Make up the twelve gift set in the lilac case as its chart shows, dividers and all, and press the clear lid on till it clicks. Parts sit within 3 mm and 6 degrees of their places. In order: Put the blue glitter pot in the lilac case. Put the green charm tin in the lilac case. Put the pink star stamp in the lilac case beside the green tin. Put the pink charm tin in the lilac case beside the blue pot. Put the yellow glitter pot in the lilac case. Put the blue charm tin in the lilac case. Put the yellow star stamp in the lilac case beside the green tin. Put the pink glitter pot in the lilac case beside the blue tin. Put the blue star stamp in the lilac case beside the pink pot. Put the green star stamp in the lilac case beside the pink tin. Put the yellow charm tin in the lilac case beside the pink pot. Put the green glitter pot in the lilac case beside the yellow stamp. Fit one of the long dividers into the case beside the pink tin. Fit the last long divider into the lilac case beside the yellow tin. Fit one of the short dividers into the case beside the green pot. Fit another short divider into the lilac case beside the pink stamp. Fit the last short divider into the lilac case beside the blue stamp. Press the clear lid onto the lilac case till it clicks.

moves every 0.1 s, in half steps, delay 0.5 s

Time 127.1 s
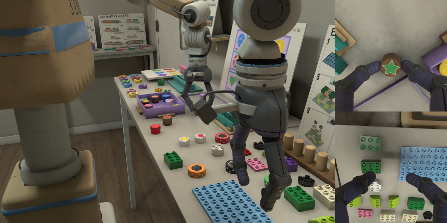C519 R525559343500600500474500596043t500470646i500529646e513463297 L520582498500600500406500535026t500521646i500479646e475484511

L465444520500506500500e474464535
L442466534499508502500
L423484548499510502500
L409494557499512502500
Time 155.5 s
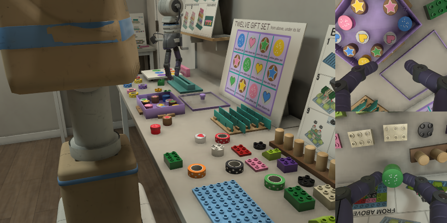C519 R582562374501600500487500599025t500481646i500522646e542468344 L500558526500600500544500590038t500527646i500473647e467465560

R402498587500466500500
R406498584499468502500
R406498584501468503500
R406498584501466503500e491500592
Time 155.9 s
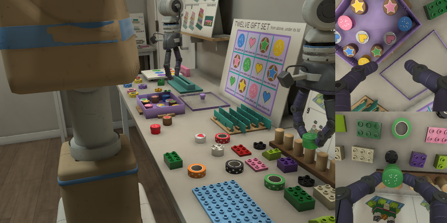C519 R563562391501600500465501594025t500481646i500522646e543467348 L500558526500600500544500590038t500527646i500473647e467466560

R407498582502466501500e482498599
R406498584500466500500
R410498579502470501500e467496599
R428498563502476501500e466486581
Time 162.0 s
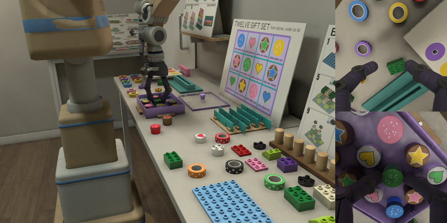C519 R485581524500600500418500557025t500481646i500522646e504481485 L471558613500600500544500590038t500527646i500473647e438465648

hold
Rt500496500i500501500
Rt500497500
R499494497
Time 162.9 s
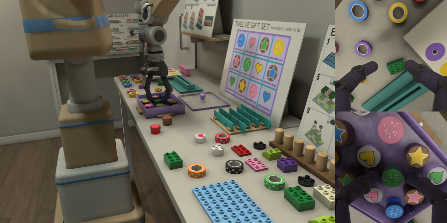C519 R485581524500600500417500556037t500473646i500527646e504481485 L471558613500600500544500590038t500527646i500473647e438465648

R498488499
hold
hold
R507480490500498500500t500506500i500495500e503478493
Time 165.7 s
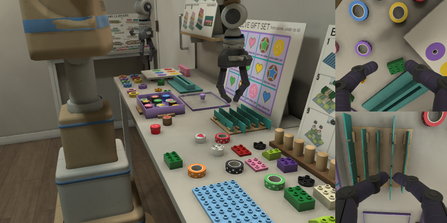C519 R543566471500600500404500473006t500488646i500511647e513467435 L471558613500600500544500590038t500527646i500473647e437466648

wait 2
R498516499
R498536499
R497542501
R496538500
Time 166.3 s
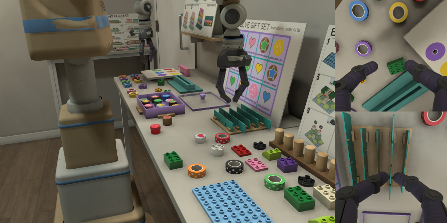C519 R543566472500600500404500473006t500488646i500511647e513467435 L471558613500600500544500590038t500527646i500473647e437466648

R496530498
R498522499
R496516498
R498514499
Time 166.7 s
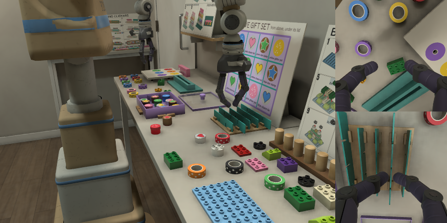C519 R543572472500600500404500473006t500488646i500511647e514471437 L471558613500600500544500590038t500527646i500473647e437466648

hold
hold
hold
Rt500506500i500495500
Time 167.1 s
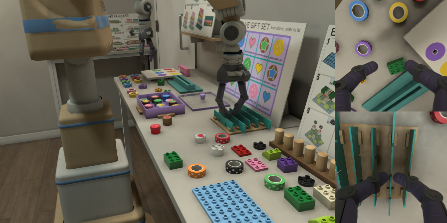C519 R542577472500600500404500473006t500488646i500511647e514474438 L471558613500600500544500590038t500527646i500473647e437466648

hold
Rt500506500i500494500
Rt500502498i500495497
Rt500506496i500489494
Rt500510494i500484491
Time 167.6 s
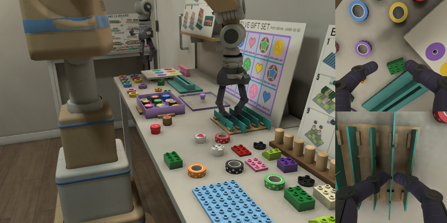C519 R543579472500600500404500473004t500490646i500510647e514476438 L471558613500600500544500590038t500527646i500473647e437466648

R496496498
R496478498t500510495
R498458499
R495438502
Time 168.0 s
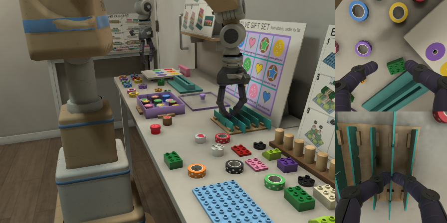C519 R543579472500600500404500473000t500492646i500507647e514476438 L471558613500600500544500590038t500527646i500473647e437466648

R488430508
R470440524
R452462541
R432482562e504490532
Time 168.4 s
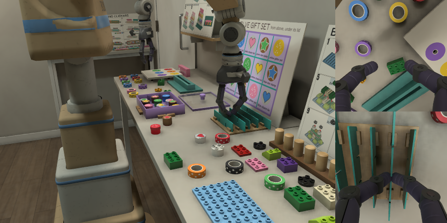C519 R542577472500600500404500473000t500493645i500507646e514475438 L471558613500600500544500590038t500527646i500473647e437466648

R418494576e506496548
R408498585e505500565
R408498585
R406498584
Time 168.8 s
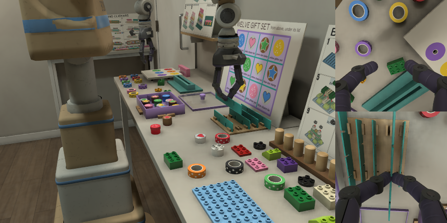C519 R537564477501600500404501473000t500493645i500507646e513466436 L471558613500600500544500590038t500527646i500473647e437466648

R406498584
R405498586
R412498580
R423502569
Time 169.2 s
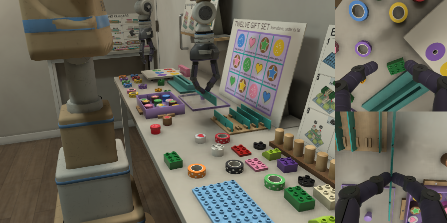C519 R520564494501600500404501473000t500493645i500507646e514466448 L471558613500600500544500590038t500527646i500473647e437466648

R435510557
R457524536
R477532518
R489524506
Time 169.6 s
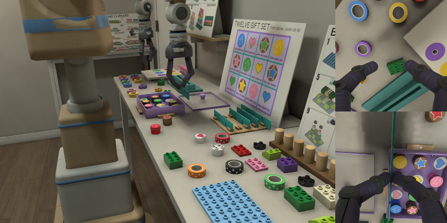C519 R501564511500600500404500473000t500493645i500507646e512468466 L471558613500600500544500590038t500527646i500473647e438466648

hold
hold
hold
R499498497
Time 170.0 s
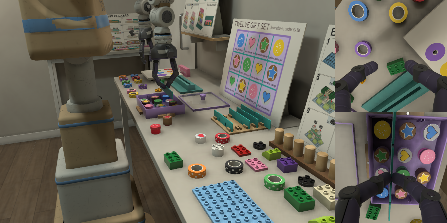C519 R492567520500600500404500473000t500493645i500507646e509471476 L471558614500600500544500590038t500527646i500473647e438465648

hold
R496500498494500498500
R496500498491500496500
R497502501491500496500
R498504499496500498500
R497504497
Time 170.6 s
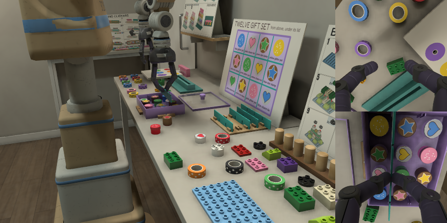C519 R491570521500600500404500473000t500493645i500507646e508474477 L471558613500600500544500590038t500527646i500473647e438465648

R497504497
R498502499
R497502503
R497500503
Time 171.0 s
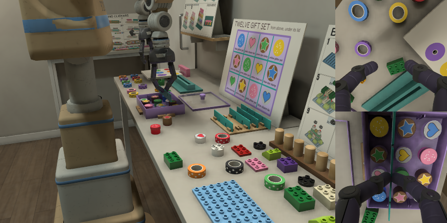C519 R491570521502600495404500473000t500493645i500507646e506474481 L471558614500600500544500590038t500527646i500473647e438465648

R498500499502500501500
R498500499504500502500
R499502497506500501500
R499502497506500501500e506498492
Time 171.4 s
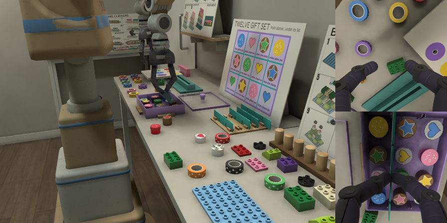C519 R491571521502600495404500473000t500493645i500507646e506475482 L471558613500600500544500590038t500527646i500473647e438465648

R497504497
R497508497504500502500
R500510496504500502500
R500508496
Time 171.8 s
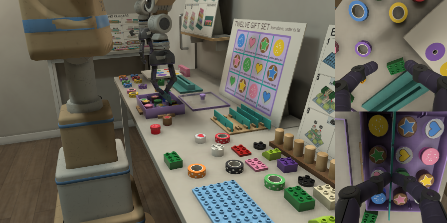C519 R491572522501600496404500473000t500493645i500507646e507476481 L471558613500600500544500590038t500527646i500473647e438465648

hold
hold
hold
hold
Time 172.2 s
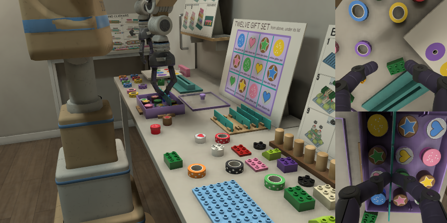C519 R491574521500600499404500473000t500493645i500507646e508476479 L471558613500600500544500590038t500527646i500473647e438466648

hold
R500496496
hold
hold
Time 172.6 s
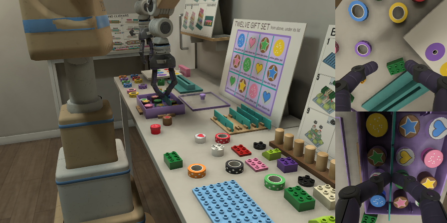C519 R491575521500600500404500473000t500493645i500507646e508477479 L471558613500600500544500590038t500527646i500473647e438466648

hold
R499508497
R499520497
R499524497
R499522497
R499512497
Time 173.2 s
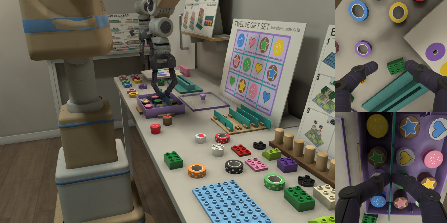C519 R491575521500600500404500473000t500493645i500507646e508477479 L471558613500600500544500590038t500527646i500473647e438466648

hold
hold
Rt500507497i500489495
Rt500503499i500496499
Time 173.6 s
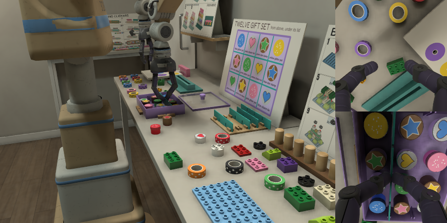C519 R491579521500600500404500473000t500493645i500507646e508479479 L471558613500600500544500590038t500527646i500473647e438466648

Rt500499500i500501500
Rt500497500i500503500
Rt500497500i500503500
hold
R499498497t500498500i500502500
hold
R499496497
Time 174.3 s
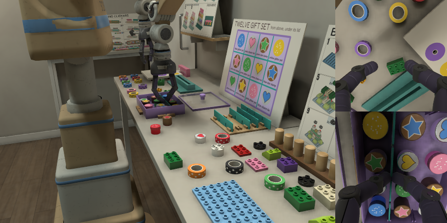C519 R491580521500600500404500473000t500492646i500508646e507480479 L471558613500600500544500590038t500527646i500473647e438466648

R499482497501500498500t500499500i500501500
R499464497502500496500
R502444494502506496500
R507434490502514496500
R523446482502532496500
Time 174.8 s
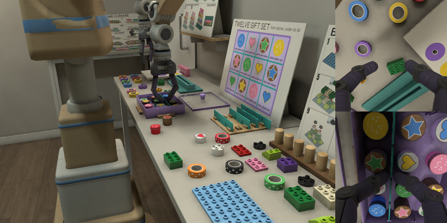C519 R491580521500600500404500473006t500488646i500511646e507480479 L471558613500600500544500590038t500527646i500473647e438466648

R540466473503552499500
R557484463504572500500
R566494456505584498500
R570498452505594498500e517504440
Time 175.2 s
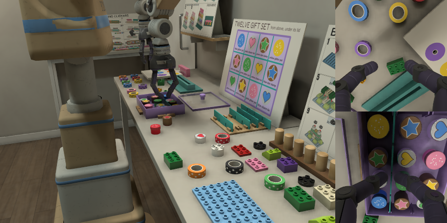C519 R492574521502600501403502474008t500487646i500512646e508476478 L471558613500600500544500590038t500527646i500473647e438466648

R570498452505596498500e513504445
R573498451505596498500e510508446
R573498451507596499500e508512445
R576498450508598497500e505512448
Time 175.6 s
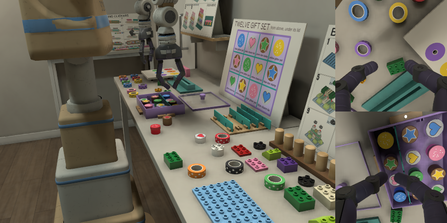C519 R499566516504600502400504508008t500487646i500512646e511472470 L471558613500600500544500590038t500527646i500473647e438466648

R573498451510596498500e503512451
R572498453510596498500e502512460
R572498453510594498500e500512465
R572498453510594498500e499512471
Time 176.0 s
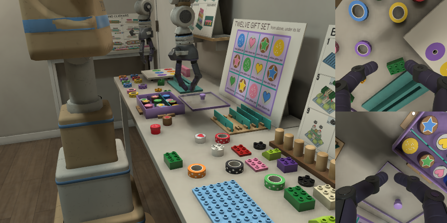C519 R516566505507600502434503575008t500487646i500512646e514474455 L471558613500600500544500590038t500527646i500473647e438465648

R572496453512594498500
R570498452512594498500
R573498451512596498500
R572498453513594499500
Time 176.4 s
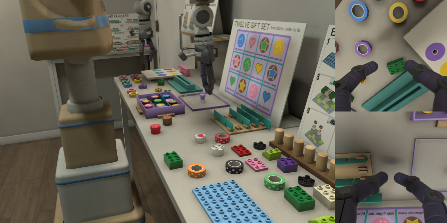C519 R532566496509600503497498600008t500487646i500512646e515476445 L471558613500600500544500590038t500527646i500473647e437466648

R566496456514588497500
R552496464510572496500
R535496474508550497500
R516498487505524498500
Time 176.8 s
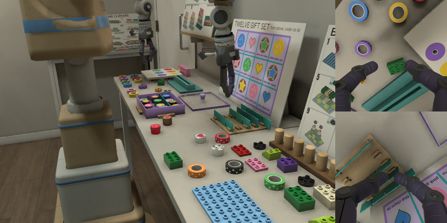C519 R548566486511599503560491579008t500487646i500512646e514479440 L471558613500600500544500590038t500527646i500473647e437466648

R504498495501508498500
hold
hold
hold
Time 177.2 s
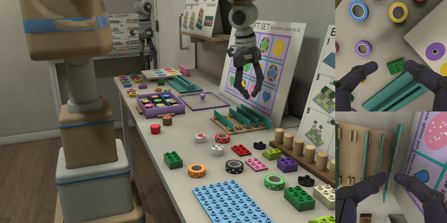C519 R561566478514599504593485533008t500487646i500512646e514481439 L471558613500600500544500590038t500527646i500473647e437466648

hold
hold
R496496500
hold
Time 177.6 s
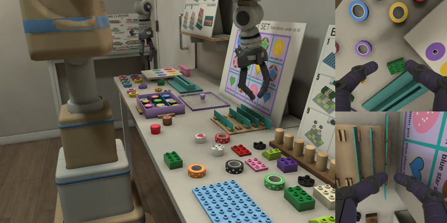C519 R562566477515599504595484526008t500487646i500512646e514481440 L471558613500600500544500590038t500527646i500473647e437466648

hold
R496498498
hold
R496508498t500502499i500497499
R496526498t500505498i500492497
R494540498t500501500i500497499
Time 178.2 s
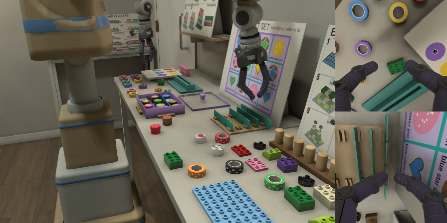C519 R562566477515599504595484526008t500487646i500512646e514481440 L471558613500600500544500590038t500527646i500473647e437466648

R494542498t500504499i500494498
R497534497t500498501i500504502
R496524498t500498501
R496518498
R496516498
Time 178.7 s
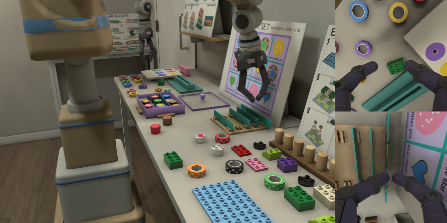C519 R562570477515599504595484526000t500490645i500507645e514483440 L471558613500600500544500590038t500527646i500473647e437466648

R496512498
hold
hold
hold
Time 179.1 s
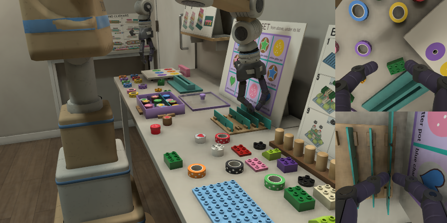C519 R562577477515599504595484526004t500489646i500510646e513488442 L471558613500600500544500590038t500527646i500473647e437466648

Rt500504500i500495500
hold
Rt500504500i500495500
Rt500501500i500497499
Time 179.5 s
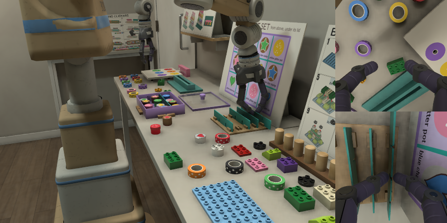C519 R562579477515599504595484526005t500489646i500511646e513489442 L471558613500600500544500590038t500527646i500473647e437466648

Rt500505498i500491496
Rt500509495i500486492
R496488498t500510495i500485492e503488508
R498468499501500503500t500511495i500485492
R496446498498498504500i500485493
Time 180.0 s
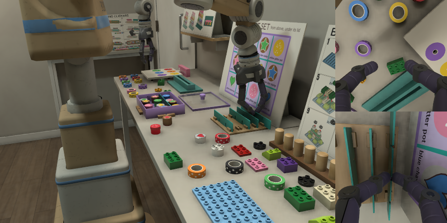C519 R562579477515599504595484526000t500492646i500508647e513489442 L471558613500600500544500590038t500527646i500473647e437466648

R491430501498494504500
R477434508497478503500
R458452517495458502500
R438472528491434501500e503472497
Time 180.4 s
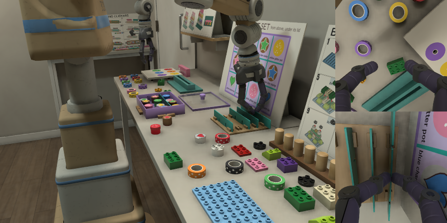C519 R562577477515599504595485526000t500493645i500506646e513486442 L471558613500600500544500590038t500527646i500473647e437465648

R421488538488416502500e503470508
R408496542487404501500e505472515
R406498543488400502500
R403500544488396502500
